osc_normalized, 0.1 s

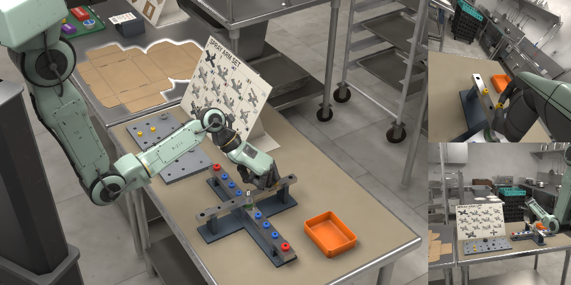R 475 -320 115, 1 -7 -100, 10 -99 7, 2, tips 22 41 128, 24 70 130, 8 54 76, -13 52 67. Base. Camera -636 -864 1265, 66 42 -62, 50 -86 -4

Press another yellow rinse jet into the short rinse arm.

[0.000, 0.000, 0.000, 0.000, 0.000, 0.000, 1.00, 0.000, 0.000, 0.000, 0.000, 0.000, 0.000, 0.000, 0.000, 0.000, 0.000, 0.000, 0.000, 0.000, 0.000, 0.000]
